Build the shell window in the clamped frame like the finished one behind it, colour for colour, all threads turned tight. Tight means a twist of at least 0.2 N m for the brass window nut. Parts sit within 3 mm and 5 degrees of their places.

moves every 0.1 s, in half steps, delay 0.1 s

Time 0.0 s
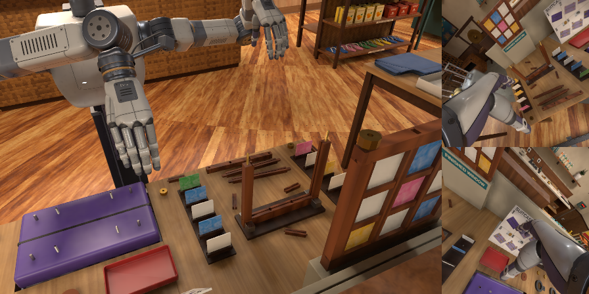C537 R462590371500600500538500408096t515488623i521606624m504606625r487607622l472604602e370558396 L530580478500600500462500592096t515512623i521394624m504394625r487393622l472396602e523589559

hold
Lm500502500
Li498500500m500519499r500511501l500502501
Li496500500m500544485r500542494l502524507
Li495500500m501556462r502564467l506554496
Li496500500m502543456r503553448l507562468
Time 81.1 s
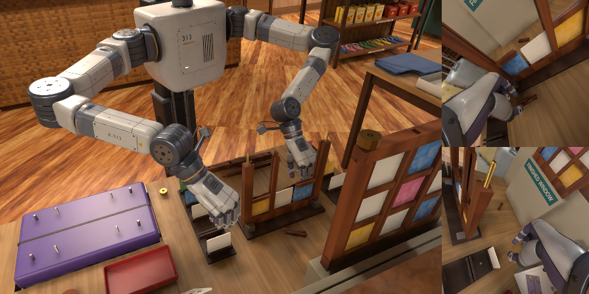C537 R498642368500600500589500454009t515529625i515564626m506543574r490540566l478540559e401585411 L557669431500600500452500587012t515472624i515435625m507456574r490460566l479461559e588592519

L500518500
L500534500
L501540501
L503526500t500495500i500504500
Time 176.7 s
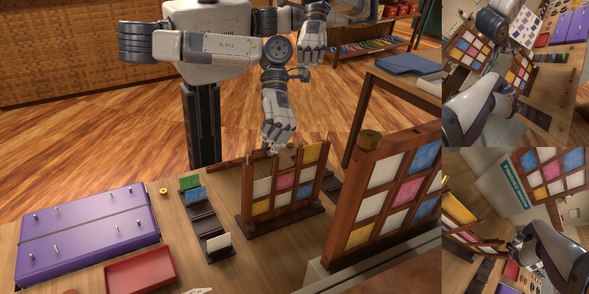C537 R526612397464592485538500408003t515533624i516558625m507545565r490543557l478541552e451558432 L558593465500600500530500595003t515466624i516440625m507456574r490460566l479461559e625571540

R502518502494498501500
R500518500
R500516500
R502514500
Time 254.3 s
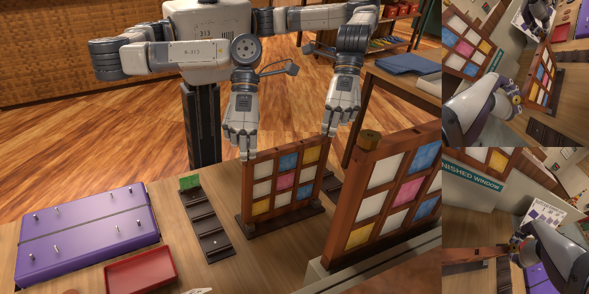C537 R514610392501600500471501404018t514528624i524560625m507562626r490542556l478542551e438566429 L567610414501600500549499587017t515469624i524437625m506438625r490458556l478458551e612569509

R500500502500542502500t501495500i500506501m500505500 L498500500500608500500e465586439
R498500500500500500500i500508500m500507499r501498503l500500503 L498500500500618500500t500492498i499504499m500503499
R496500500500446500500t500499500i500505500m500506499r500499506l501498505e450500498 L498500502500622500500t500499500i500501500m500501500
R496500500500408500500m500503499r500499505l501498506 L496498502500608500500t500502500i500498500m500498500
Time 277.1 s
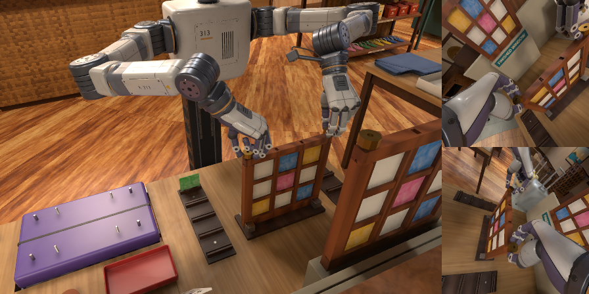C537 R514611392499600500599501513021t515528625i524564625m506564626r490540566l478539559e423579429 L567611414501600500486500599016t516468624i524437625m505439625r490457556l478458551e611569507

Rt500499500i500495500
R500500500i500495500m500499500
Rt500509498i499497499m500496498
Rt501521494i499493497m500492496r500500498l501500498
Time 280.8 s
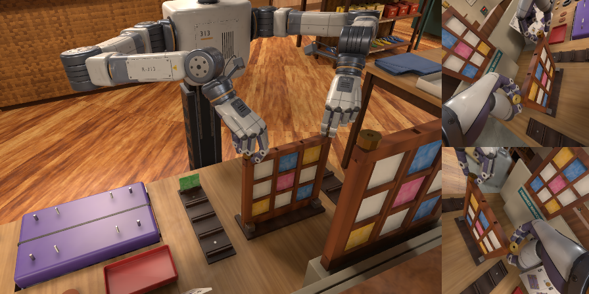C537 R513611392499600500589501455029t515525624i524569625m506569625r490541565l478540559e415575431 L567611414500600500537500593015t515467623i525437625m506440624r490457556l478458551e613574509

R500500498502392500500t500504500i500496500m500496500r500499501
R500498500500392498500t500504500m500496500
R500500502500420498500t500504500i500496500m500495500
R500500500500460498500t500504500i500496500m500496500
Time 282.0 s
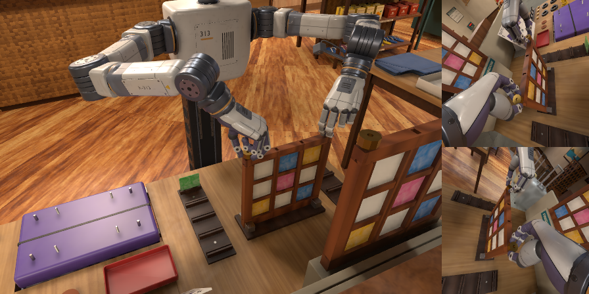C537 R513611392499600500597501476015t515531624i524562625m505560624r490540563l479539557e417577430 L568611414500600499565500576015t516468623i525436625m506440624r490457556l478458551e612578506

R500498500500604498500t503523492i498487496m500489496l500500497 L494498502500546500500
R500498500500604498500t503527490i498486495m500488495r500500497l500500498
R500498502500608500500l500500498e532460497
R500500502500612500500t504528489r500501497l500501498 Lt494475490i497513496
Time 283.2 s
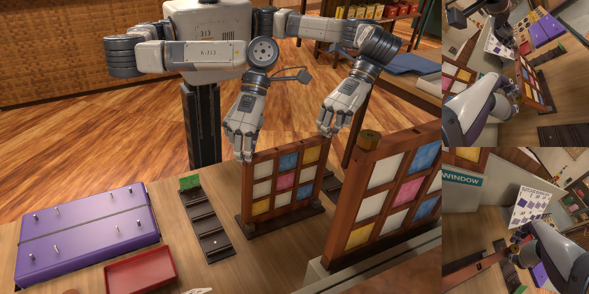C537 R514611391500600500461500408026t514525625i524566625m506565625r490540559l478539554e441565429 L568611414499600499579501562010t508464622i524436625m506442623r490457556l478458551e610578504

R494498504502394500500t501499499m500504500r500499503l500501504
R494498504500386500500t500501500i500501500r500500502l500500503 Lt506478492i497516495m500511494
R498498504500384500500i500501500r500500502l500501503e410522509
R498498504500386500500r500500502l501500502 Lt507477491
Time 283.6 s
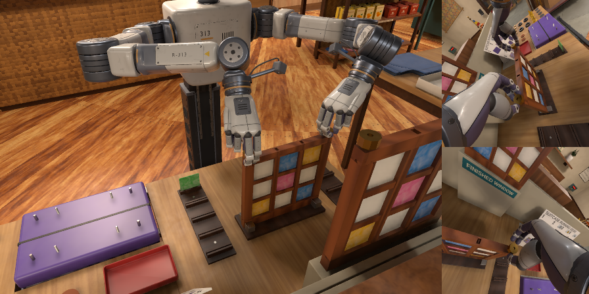C537 R514611391499600500532501405030t515524624i524568625m506569625r490540563l478540558e423567430 L568611413500600499579501562010t508465623i525437626m506443624r490457556l478458551e610578504

R498498504500388498500r500500502
R496498504502392498500r500500502 Lt508477491
R496496502502394498500l500499501
R498496502500396498500r500501501 Lt509476491i497516494
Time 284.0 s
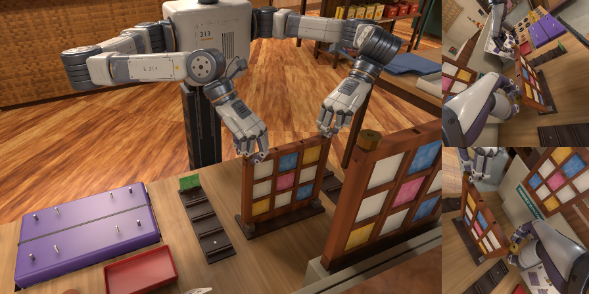C537 R513611392499600501587502451029t515525625i524569625m506569625r490539565l479539559e416574431 L568611413500600499579501562010t509465623i525437626m506443624r490457556l478458551e610578504

R498498502500394498500t500506500i500496500m500495500e533530489
R498498502500390498500 Lt510476491
R500496504500408498500t500506499i500496500
R500498506500448498500t500505500i500501500m500495500 Lt511476490i496516494
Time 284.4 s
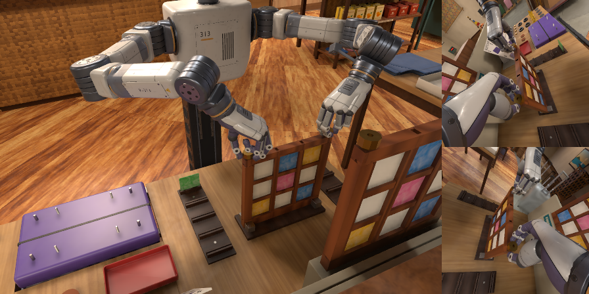C537 R514611391499600501599500517021t515529625i524566625m506564625r490540566l479539560e424579429 L568611413500600499579501561010t509465623i525437625m506443624r490457556l478458551e609579504

Rt500500499i500501500m500495500
hold
Rt500507498i500498500m500498499 Lt512475490i497517494
Rt502518495i499492498m500494497r500500498l500501498
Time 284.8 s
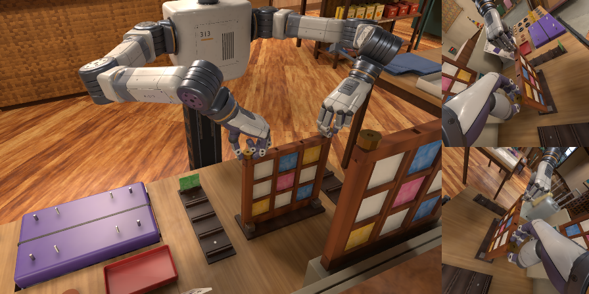C537 R514611392500600500597500524021t515528624i524566625m506561625r490540566l479539560e426580428 L568611413500600499579501561011t510465623i524437625m506443624r490457556l478458551e609579504

Rt502524493i499490497m499492496r500500497l501500497
R496496504m499491496l501501497
R497494508t503524491i498490497m499490495r500500497l501501497 Lt513475490
Rt503526490i498488496r500500497
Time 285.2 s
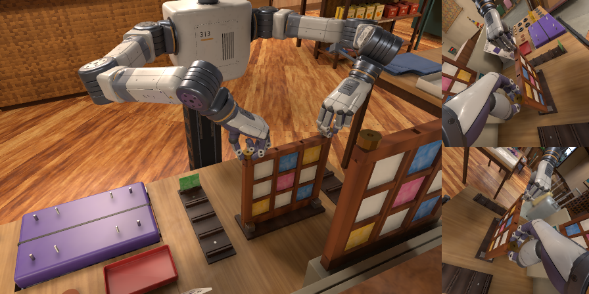C537 R513611391499600500597500524015t515532624i524564625m505560624r491540563l479540556e426580428 L568611413500600499579501561011t510465623i525437625m506443624r490457556l478458551e609579504

Rt504527489i498487496m500490495l500500498
Rr500500497l500500498 Lt514474489i496518493
Rl500500498
hold
R499494508500526500500r499501498l500501498
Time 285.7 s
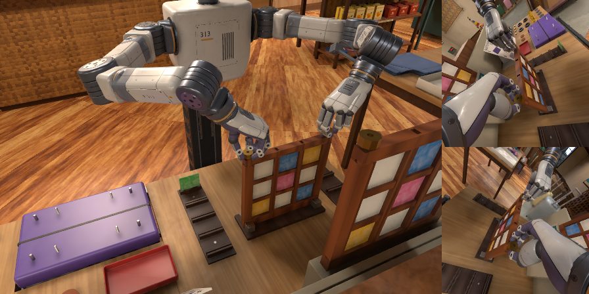C537 R513611391499600500597500524014t514533624i524564625m505560624r491540559l479540553e426580428 L568611413500600499579501561011t511465623i525437625m507443624r490457556l478458551e609578504

R499494508500568500500e449480510 Lt515474489
R499494508498598500500
R499494508498606498500t505526490r500501499l500501499
R501494508498604498500
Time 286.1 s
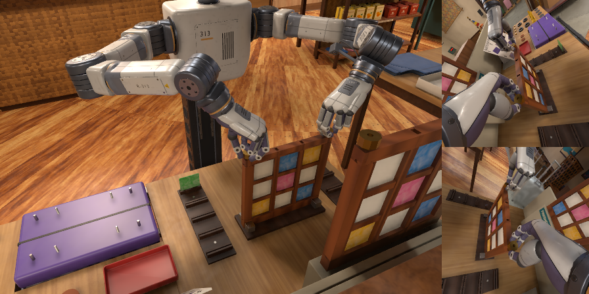C537 R513611392499600500596502471014t514533624i525564625m505559624r490541557l478541552e416575431 L568611413500600499579501561011t511465623i525437625m506443624r490457556l478458551e609578504

R503494508500606498500 Lt516474488
R502494506500608498500i497486495m500491496r500501499
R502494506498610498500
R504494504498612500500 Lt517473488
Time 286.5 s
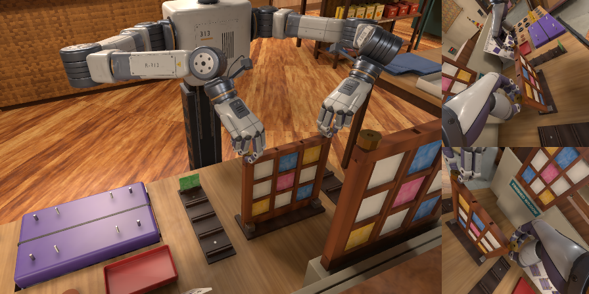C537 R513611392500600502554501416014t514532624i524564625m505559624r490542556l478542551e418569431 L568611413500600499579501561011t512466623i525437625m507443624r490457556l478458551e609578503

R504494504498614500500
R502494502498616500500t504518494i498491497m500494498
R502494502496616500500t502505499i500498500m500499500e604480495
R502494500496604500500t501499500i500502500m500501500
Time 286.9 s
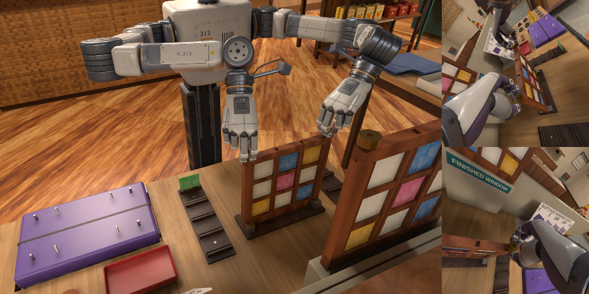C537 R513611392500600501481502402016t513531624i524563625m505559624r490542556l478542551e434565429 L568611413500600499579501561011t512466623i525436625m507443624r490457556l478458551e609578503

R500494500498566500500t501497499i500504500m500503499
R498496502498516500500t501494499i500507500m500506499r500500501l500500501
R496496502500454500500t502494500m501507500r500500503l501498503
R496496502500412500500t502496500i500501500m501507501r500499504l500499503e424504500
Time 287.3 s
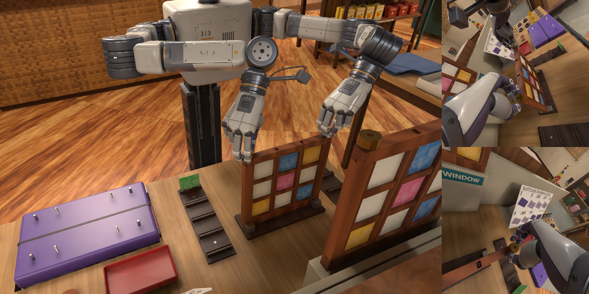C537 R514611392500600501465501406027t513525624i524569625m505566624r490542557l478542552e439565429 L568611413499600499579501561011t513466623i525436626m507443624r490457556l478458551e609578503

R494496502500390500500m501504501r500498507l501498505
R496496504498386498500t501501501i499499501m501501501l500499503e404516508
R496496504498384498500r500500504l500500503
R496496504500386498500r500500502l500500502 Li496520493m499510495
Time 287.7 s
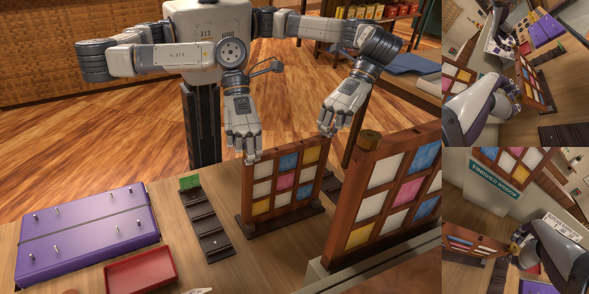C537 R514611392499600501538501407030t515524625i524569626m506569625r490540564l478540557e422568430 L568611413500600499579501561011t513466623i525436625m507443624r490457556l478458551e609578504

R496498504500390498500r500500502
R496496502500394498500
R496498502500396498500l500500501e494528499
R496496502500396498500t500505500i500495500m500496500l501499501
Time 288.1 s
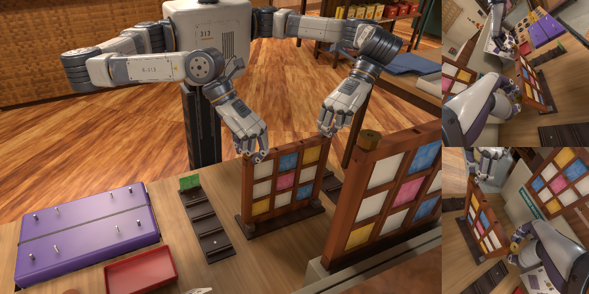C537 R513611392499600501589502455029t515525625i523569626m507569625r490540566l478540558e415574431 L568611413500600499579501561011t513466623i524436626m506444624r490457556l478458551e609578504

R498498504500392498500t500507500i500493500m500495500
R498498504500392498500m500495500
R498498504500420498500t500506499i500493499m500495500
R498496504500460498500t500501499i500498499m500495500
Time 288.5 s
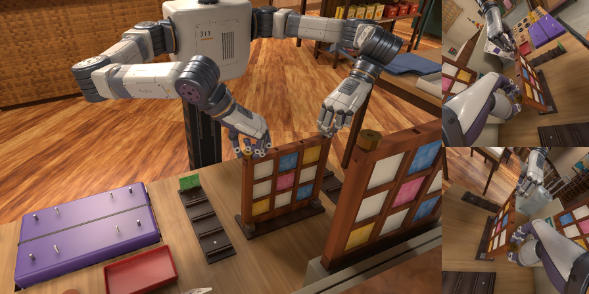C537 R514611392500600501598500520019t515529625i524563626m507563625r490540566l479539559e424579429 L568611413500600499579501561011t513466623i524436626m506444624r490457556l478458551e609578504

Rm500495500
Rt500507498i500496499m500499499
R496498504t501518495i499491498m499495497r500500498l500501499
R496498504500514500500t502524492i498488496m499492495r500500497l500500497
R496498504498552500500i498488496m499491496e458486507
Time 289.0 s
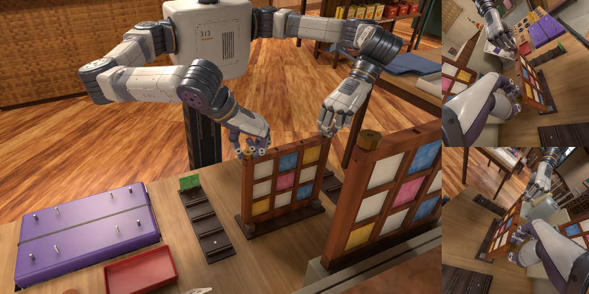C537 R514611392500600501597500523017t515530624i524562626m506561625r490540565l479539559e425580429 L568611413500600499579501561011t513466623i524436626m506444624r490457556l478458551e609578504

R496498504498586500500r500500497l501500497
R496496504498602500500t504523492r500500497
R496496502500604500500t505524492i497487496m500491496l501501498
R498496504500602500500t505526490i497486495m500489495r500500497l500500498e489458507
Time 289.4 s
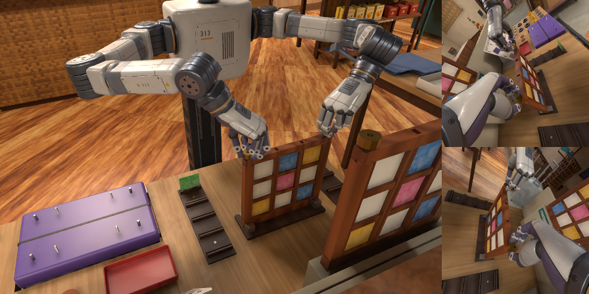C537 R513611392499600500595501469015t514531624i524562625m506561625r490540561l479539555e416575431 L568611413500600499579501561011t513466623i524436626m506444624r490457556l478458551e609578504

R498496504500604498500t506529488i497484494m500488494l500500498
R498498504500606498500m499488495r500500497l500500498
R498496502500608498500t504521493i498489496m499491496
R500496502500608500500t501506498i499497499m500498499r500500501l500500501e570464492
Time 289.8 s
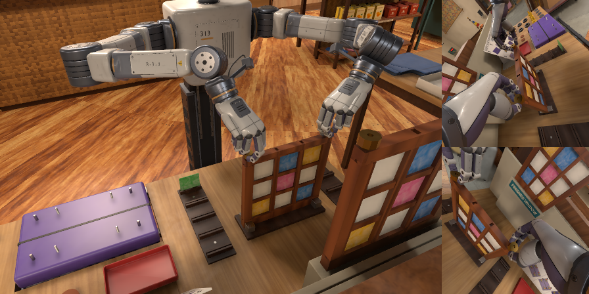C537 R513611392500600501554501416015t514531624i524562626m506561625r491540558l479540553e419568431 L568611413500600499579501561011t513466623i524436626m506444624r490457556l478458551e609578504

R500496502500600502500t500499500i500502500m501502500
R498496502498566502500t500497500i500504500m501504500
Rt501496500i500507500m500506500r500500501
R496498502500506500500t503495500m500507500r500500502l500500502 Li496521491m499509495
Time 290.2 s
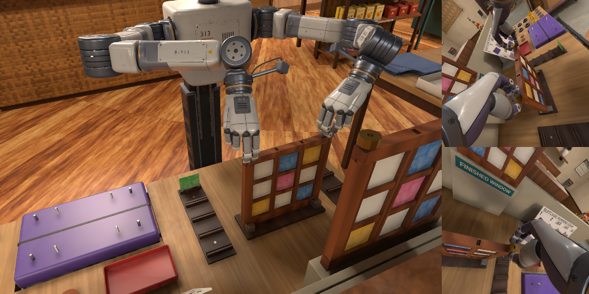C537 R514611392500600500502500400022t513527625i524564625m507564625r491540560l479540554e429564430 L568611413499600499579501561011t513466623i524436626m506444624r490457556l478458551e609578503

R496498504502492500500m500504501l500500503
R498498504502458500500t501499500r500500502l500500503
R498498504500420500500r500500502l500500503 Li496520492m500506497
R494498502500396500500t500501500e428528508
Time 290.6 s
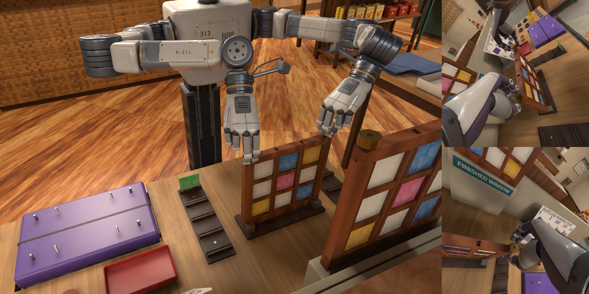C537 R514611392500600501518501402030t515524624i524569625m507569626r491540562l479540557e424566430 L568611413499600499579501561011t513466623i524436625m505445623r490457556l478458551e609578503

R494498504500392498500r500500502l500500502
R496496502500394498500r499500502 Li498519493
R498498502500394498500
R498498502500396498500r500500502e496528498
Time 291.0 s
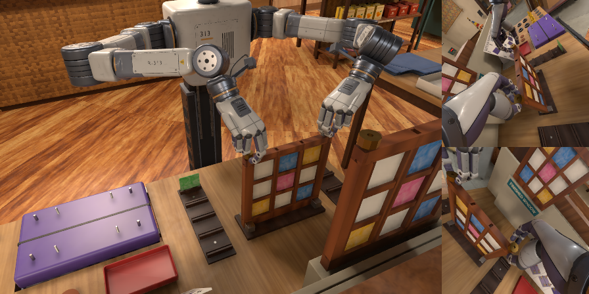C537 R513611392499600501578501437029t515524624i524569625m507569626r490540564l478539559e415572431 L568611413500600499579501561011t513466623i522436626m505445623r490457556l478458551e609578504

R496498502500398498500t500505500i499495500m500495500 Li498521492m501505497
R498498502500396498500m500494500
R498498502500398498500t500505500i500494500
R498498504500428498500t500505500i500494500m500494500
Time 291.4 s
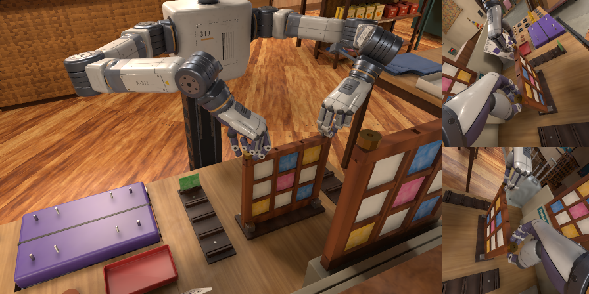C537 R513611392499600501600501501021t515528625i523565626m507564626r490540566l478540559e422578429 L568611413500600499579501561011t513466624i523436626m505445623r490457556l478458551e609578504

R498496504498466498500t499500500i500494500m500494500
R496498504498492500500i500499500m500494500
Rt501511497i499495498m499496497r500501499
Rt502523493i498490496m499492495r500500497l501500498
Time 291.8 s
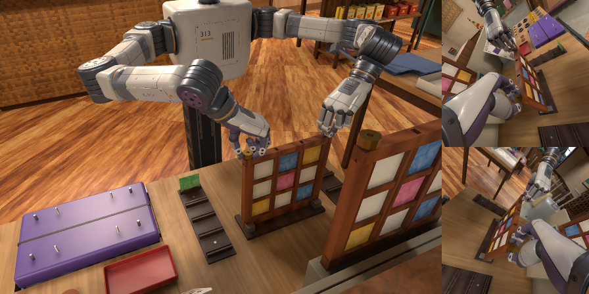C537 R514611392500600500597500524019t515527625i524562626m507560627r491540566l478540559e425579428 L568611413500600499579501561011t514466624i523436626m505445623r490457556l478458551e609578503

Rt504531488i498486495m499488493
R496496504500500500500i498486495r500500497l501500497
R496496504i498485495m499487494r500500497
Rl500500498
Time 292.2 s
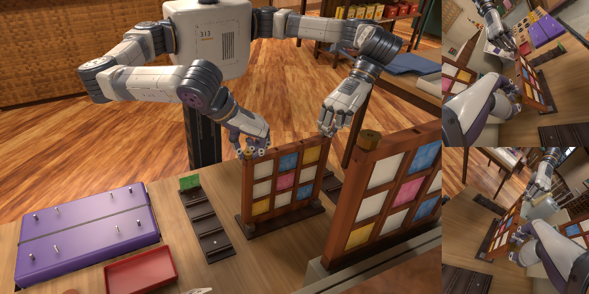C537 R514611392500600500597500524015t515531624i524562626m506560625r491540563l479540557e425579428 L568611413500600499579501561011t514466624i523436626m505445623r490457556l478458551e609578503

R496496504500514500500i497484494r499500497l500500498
R496496504500546500500
R496496504498574500500r500500497l500501498e449478510
R496496504498586500500
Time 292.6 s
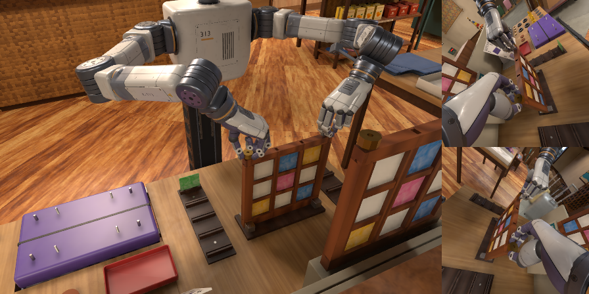C537 R513611392499600501600501506015t514531624i524562626m505560625r490540560l479540554e420577430 L568611413500600499579501561011t514466624i523436626m505445623r490457556l478458551e609578504

R496496504500572498500r500501498l500501498
R498496504500542498500
hold
Rt507528489r500501499l500501498
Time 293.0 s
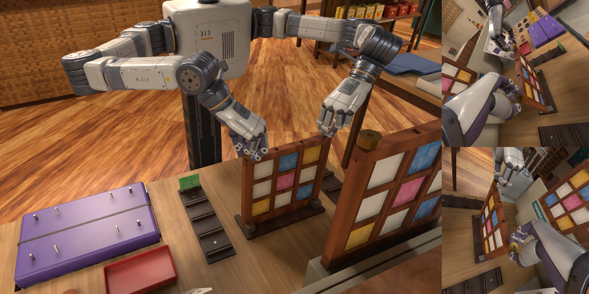C537 R513611392500600500594500467014t513531624i524561625m505560625r490541558l478541552e415574431 L568611413500600499579501561011t514466624i523436626m505445623r490457556l478458551e609578504

hold
hold
Rr500501499
R498496504500514500500
R498496504500542500500 Lm500505498
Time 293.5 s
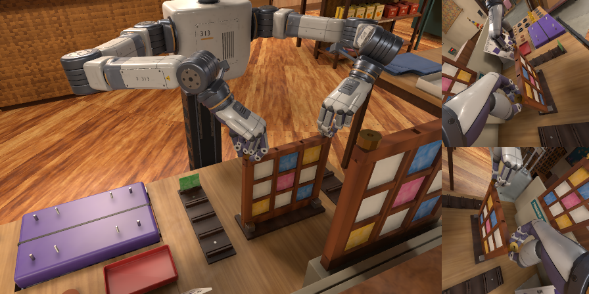C537 R513611392500600500593500465014t513531624i524561625m505560625r490542556l478542551e415574431 L568611413500600499579501561011t514466624i523436626m505445623r490457556l478458551e609578504

R498496504500566500500e498468504
R498496504500578500500
R498496502498566500500t509528489r499501500
R498496502498540500500
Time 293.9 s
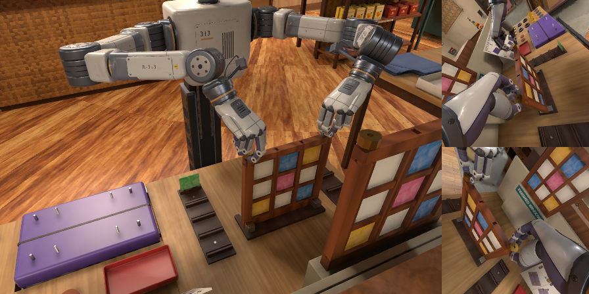C537 R513611392500600500569500428014t510531624i525560625m505561625r490542556l478542550e416569431 L568611413500600499579501561011t513466624i523436626m505445623r490457556l478458551e609578503

Rt513528489
hold
hold
R498496504500528500500
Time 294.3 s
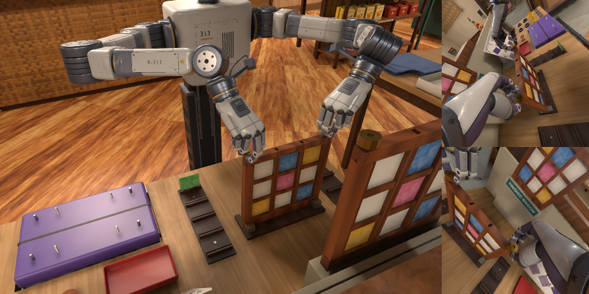C537 R513611392500600500564500424013t510531624i525560625m505559625r490543556l478542550e416568431 L568611413500600499579501561011t513466624i523436626m505445623r490457556l478458551e609578504

R498496504500558500500t514528489i496485494 Lm500504499
R498496504500576500500e546476494
R498496504500576500500
R500496504500552500500t516529488i496484493m500490495
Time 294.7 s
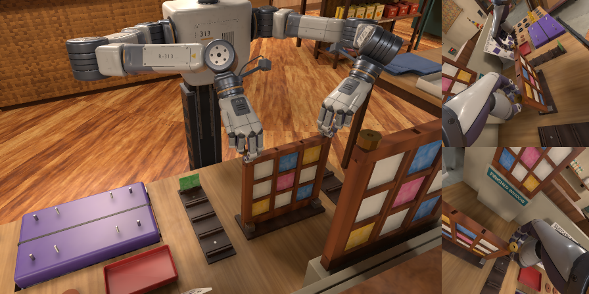C537 R513611392500600500528500404013t509532624i525560625m505558624r490543556l478542550e423565430 L568611413500600499579501561011t513466624i523436626m505445624r490457556l478458551e609578504

hold
R498496502500506500500
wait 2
Rt505515495i498492497m501494497 Lt508485496i499511497m500502499
Rt499500500i500499500m500499500 Lt500501500i500501500m500501500
Rt500498500i500502500m500502500 Lt500502500i500498500m500498500
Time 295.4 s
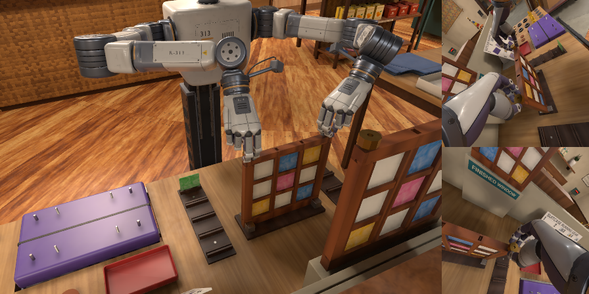C537 R513611392500600500518500402015t516530624i525560625m505560625r490543556l478542550e426564430 L568611413500600499579501561012t512467624i524436626m505444624r490457556l478458551e609578504

Rt500496500i500504500m499504500 Lt501504500i499496500m500496500
Rt500492500i500510500m500511500r500499502l500499501 Lt502510500i500489500m500486501r500501502l500501501
Rt500492499i499511500m501511500r500498504l501498505 Lt503511500m501483501r500502504l500501504
Rt500495500i499508500m501507500r500499503l500499504 Lt502508500i501497500m501484500r500501503l500501503
